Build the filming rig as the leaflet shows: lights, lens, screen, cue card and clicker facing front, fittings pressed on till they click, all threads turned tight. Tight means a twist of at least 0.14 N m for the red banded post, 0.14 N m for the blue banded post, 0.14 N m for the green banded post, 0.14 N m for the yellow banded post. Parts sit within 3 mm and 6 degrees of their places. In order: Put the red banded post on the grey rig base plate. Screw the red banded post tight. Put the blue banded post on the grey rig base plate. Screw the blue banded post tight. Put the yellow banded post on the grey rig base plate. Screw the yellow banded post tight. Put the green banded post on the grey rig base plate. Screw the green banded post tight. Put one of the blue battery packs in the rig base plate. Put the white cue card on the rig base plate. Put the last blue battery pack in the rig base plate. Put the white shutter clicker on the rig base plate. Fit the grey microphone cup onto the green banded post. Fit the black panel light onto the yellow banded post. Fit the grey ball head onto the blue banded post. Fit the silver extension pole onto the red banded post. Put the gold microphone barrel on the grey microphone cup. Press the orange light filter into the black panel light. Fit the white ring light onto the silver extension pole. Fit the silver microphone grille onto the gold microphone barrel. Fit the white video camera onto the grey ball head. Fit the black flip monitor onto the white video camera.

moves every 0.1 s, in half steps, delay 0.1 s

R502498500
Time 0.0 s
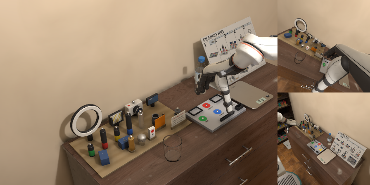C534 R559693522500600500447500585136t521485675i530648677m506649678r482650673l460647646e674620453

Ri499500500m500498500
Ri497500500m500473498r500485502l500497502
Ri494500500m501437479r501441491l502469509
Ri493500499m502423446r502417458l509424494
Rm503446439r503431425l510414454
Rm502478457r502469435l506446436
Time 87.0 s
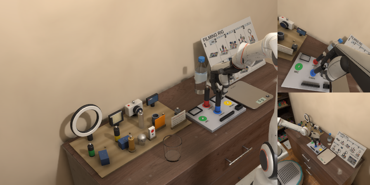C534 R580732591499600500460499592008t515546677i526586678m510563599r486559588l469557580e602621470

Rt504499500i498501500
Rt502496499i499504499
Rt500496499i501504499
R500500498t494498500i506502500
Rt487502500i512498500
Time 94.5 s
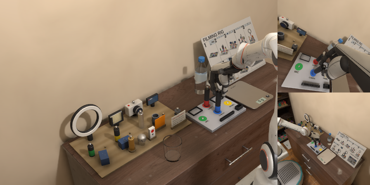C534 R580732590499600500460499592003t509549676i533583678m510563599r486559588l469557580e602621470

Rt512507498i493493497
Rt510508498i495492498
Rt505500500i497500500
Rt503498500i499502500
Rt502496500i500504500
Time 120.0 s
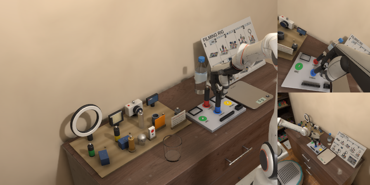C534 R580733591499600500460499592008t516546677i526587678m510563599r486559588l469557580e602621471

Rt503498500i498502500
Rt502496499i499504499
Rt499496499i501504499
Rt493499500i508501500
Rt486503500i514497500
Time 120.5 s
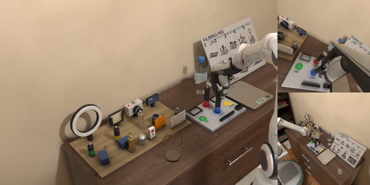C534 R580733590499600500460499592013t521542676i522590677m510563599r486559588l469557580e602621471

Rt484508500i515492500
Rt489509500i510492500
Rt497509500i502492500
Rt505509500i497491499
Rt507509499i494490498
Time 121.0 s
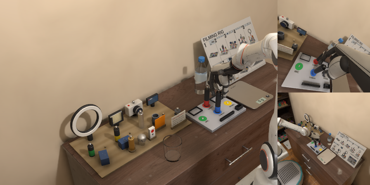C534 R580733590499600500460499592001t503550677i540582678m510563599r486559588l469557580e602621471

Rt508505500i496494498
Ri496495498
Rt509504499i495495497
Rt510503498i494496497
Rt512504498i493495497
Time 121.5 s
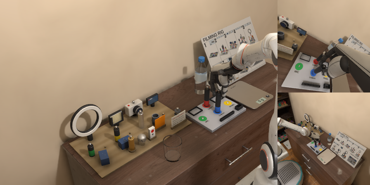C534 R580733590499600500460499592000t506552677i536581678m510563599r486559588l469557580e602621471

Rt512505498i493494497
Rt512506498i493493497
Rt511508498i494492498
R500498498t509509498
Rt504499500i497501500
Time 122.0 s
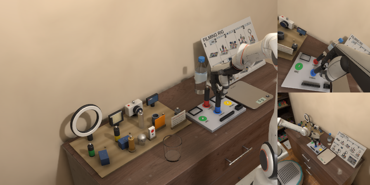C534 R580733591499600500460499592008t517545677i524587678m510563599r486559588l469557580e602621471

Rt503496499i499504499
Ri500504499
Rt496498500i505502500
Rt488502500i511499500
Rt484506500i515494500
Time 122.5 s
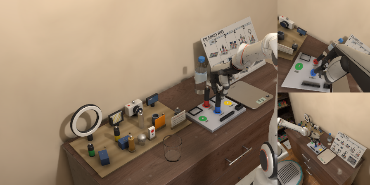C534 R580733590499600500460499592014t520541676i524590678m510563599r486559588l469557580e602621471

Rt486509500i513492500
Rt494509500i506492500
Rt503509500i499491499
Rt508509499i495490498
Rt508506500i495493498
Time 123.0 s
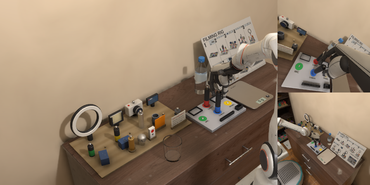C534 R580733590499600500460499592000t504552676i539580678m510563599r486559588l469557580e602621471

Rt508505500i496495498
Rt508504500i495495498
Rt510503499i494496498
Rt512503499i494496498
Rt514503498i493496497
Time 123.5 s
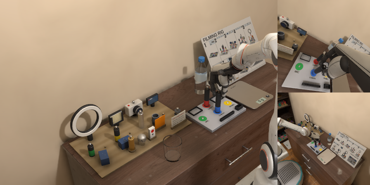C534 R580733590499600500460500591000t506551676i533582678m510563599r486559588l469557580e602621471

Rt515504498i493496497
Rt516505499i493495498
Rt514507499i495493498
R500498496t511507499
Rt509502499i499496498
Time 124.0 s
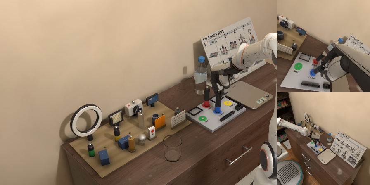C534 R580733591499600501460499591006t513547676i523586678m510563599r486559588l469557580e602621471

Rt508496500i499503499
Rt508494501i500505500
hold
hold
hold
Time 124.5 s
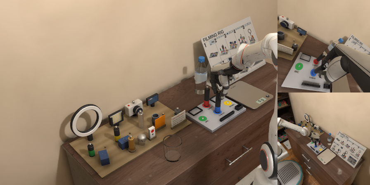C534 R580733590499600500460499592015t522541677i522591678m510563599r486559588l469557580e602621471

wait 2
Ri499501500m499499504r500499502l500499502
Rm499498506r500498505l501498504
Rt500502500i499500500m499499505l501498504
Rt500506500i500496500
Rr500500501
Rt499505500i500495500
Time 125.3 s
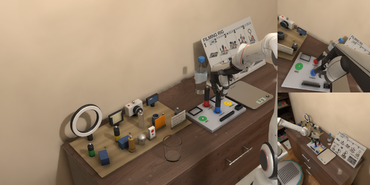C534 R580733590499600500460499592012t522543677i522591678m509562605r486557593l470555584e602621471

Rt500503499i500498499
Rt502522493i503479493m500500498r500500498l500501498
Rt504540484i507463484m500500495r500500496l501500496
Rt506550476i509453476r500500496l501501496
Rm500500495r500500496l501501496
Rm500500496r500500496l501501496
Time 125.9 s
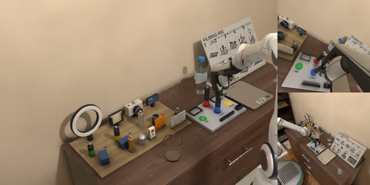C534 R580734590499600500460500592006t522547676i522586677m509562601r486557590l470556581e602621471

Rm500500496r500501496
Rm500500496r500501496l500501497
Ri509453476m500500496r500501496l500501497
Rm500500496r499501496l500501497
R500498500500504500500m500500496r499501497l500501497
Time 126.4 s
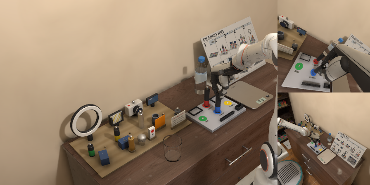C534 R580733590499600500460499592006t522548676i522587678m509563594r486558583l470557575e602621470

R500498500500510500500m500501496r499501497
R500498500500514500500
R500498500500516500500m500501498r500502499l500501499
R500498500500516498500
R500498502500516498500
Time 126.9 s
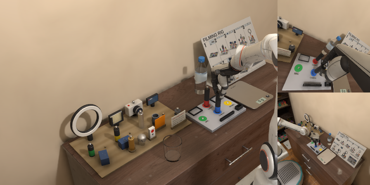C534 R580734590499600500470499596006t520548676i522587678m509564589r486560580l469559572e601621469

R502498502500516500500
R502498502500516500500
R502498500500516498500
R502498502500516498500t512548477r500501499
R502498502500518498500
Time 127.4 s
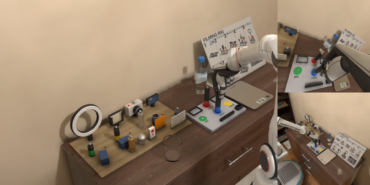C534 R579734590499600500485500599006t516548676i523586678m509564589r486560580l469559572e601620468

R504498502500518500500
R504498502500514500500
R504498502500508498500t515548477i508454477
R504498500500506498500
R504498500500506498500t516548477
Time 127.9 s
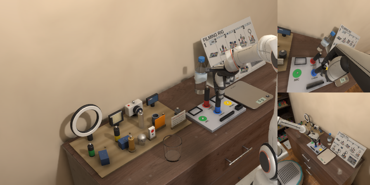C534 R579734590499600500496500600006t515548676i523586677m509564589r486561579l469559572e600620467

R504498502500506498500
R504498502500506498500
R504498502500508500500t517549477i508455477
R504498500500508500500
R504498500500506498500
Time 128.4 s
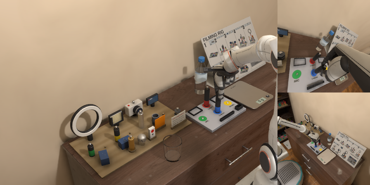C534 R579734590499600500501500600006t516548676i523586677m509564589r486561579l469559572e600620467

R504498502500506498500t518549476
R504498502498508500500
R504498500500508500500
R504498500500510498500
R502498500500500500500
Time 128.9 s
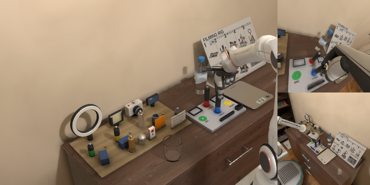C534 R579734590499600500506500600006t516548676i523586677m509564589r486561579l469559572e600620467

Rt519549476
R502498500
Rt520549476i508455478
hold
Rt514534487i504469488
Rt503508498i500492498
Rt500499500i501501500
Rt501499500i501502500
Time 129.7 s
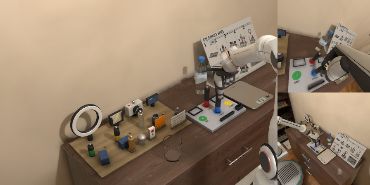C534 R579733590499600500505500600008t515546676i522587678m509564589r486561579l469559572e600620467

Rt501499500i500502500
Rt501499500i500502500
R500500498500500500500t502492500i499507500m500500503r500499502l500499502
Rt504491500i499509500m500496506r500495505l501496504
Rt504494500i499506500m500500508r500497508l500499506
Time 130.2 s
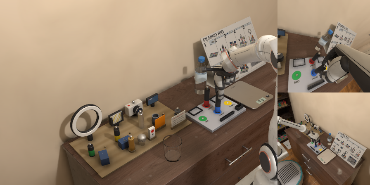C534 R580734590499600500505500600017t517540676i522593678m509564591r486560581l468559573e600620467

Rt503499500i499500500m500497508r500499505l501499504
Rm500500504r500500503l501499508
Rt501501500m500500503r500500503
Rm500500503
Rm500500503r500500503
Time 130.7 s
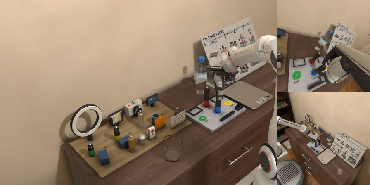C534 R579734590499600500505500600020t521537676i521596678m509561599r486557589l470555583e600620467

Rm500500503r500500503
R502494500m500500503r500500503
R500484500m499501503r500500503
R500468500
R500452498m500501502
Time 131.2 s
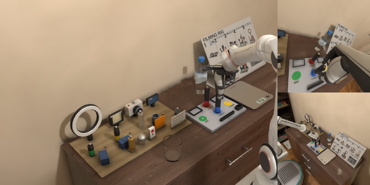C534 R579732590499600500505500600020t521537676i521596678m509561604r486557593l470555584e600620467

R494442496500498500500m500501501
R473446490498492500500
R448458482498484500500
R424476472500476500500
R407490467500472500500t501496500i500504500
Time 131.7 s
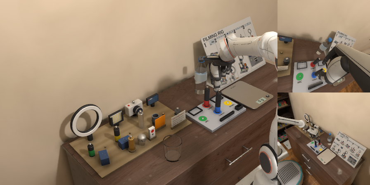C534 R572719588499600500497500600020t521537676i521596678m509562605r486557594l470555584e601620461

R401502464498470500500
R399506466498470502500
R399508464500470502500
R397510464500470502500
R399510464498470502500
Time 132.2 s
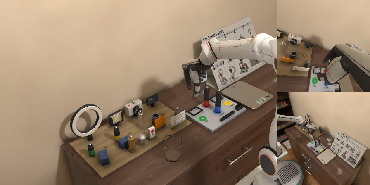C534 R544719579501600500469500595026t522533676i522599678m509562605r486557594l470555584e600620460

R401508466498470502500
R399508464498470504500
R399508464500470504500
R397510464500468504500
R399508466498470504500
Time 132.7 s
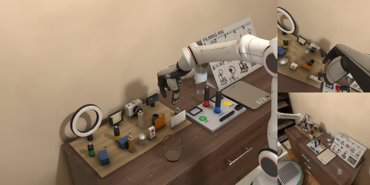C534 R517722570501600500444501583026t522533676i522599678m509562605r486557594l470555584e595620465

R399510464498470502500
R401510464500470502500
R401508464500470504500t500501500
R399508464498470504500
R399508466498470504500
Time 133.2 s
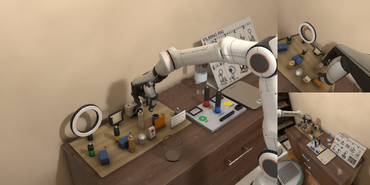C534 R489724561501600500423501564026t522534676i522599678m509562605r486557594l470555584e585623473

R401512466500470504500
R401516466500470504500
R409526467498474502500
R430536475498480502500
R452544482500486504500
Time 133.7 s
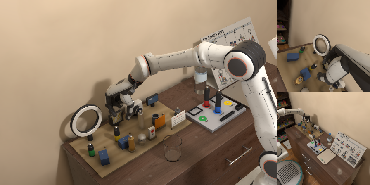C534 R463729552502600500409502541025t522534676i522599678m509562605r486557594l470555584e571629480

R477536492500492504500
R496524498
R502512502
hold
hold
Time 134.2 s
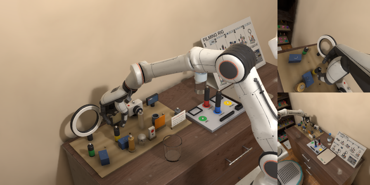C534 R458736551501600500407501536025t522534676i522599678m509562605r486557594l470555584e565633484

hold
hold
R504498500
R506498502
hold
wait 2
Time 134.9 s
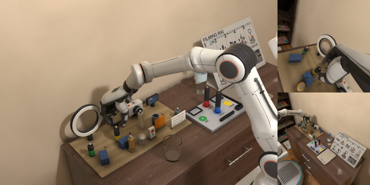C534 R458737551501600500407501536025t522534676i522599678m509562605r486557594l470555584e566633484

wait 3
R502508498
R504520498t500505499i500494499m500500499r500500499l501500499
R504534498t500501500i500498500m500500501r499500500l500500501
R504538500t500504499i500496499m500500499r500500499l501500500
R502534500500500502500t500511498i501490498m500500496r500501496l500501497
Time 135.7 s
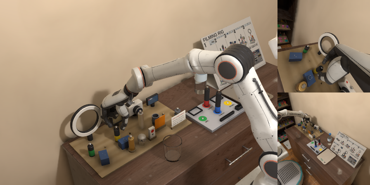C534 R459742551501600500407501536021t522536676i522597678m509562605r486557593l470555584e565633484

R502524500t500499500i500499500m500500501r500500501l501500500
R504512500t500505499i500494499m500500499r500500499l500500499
Rt500494502i499506502m500500503r500500502l500500502
Ri499504501r500500501l500500501
Rt499497501i499502501
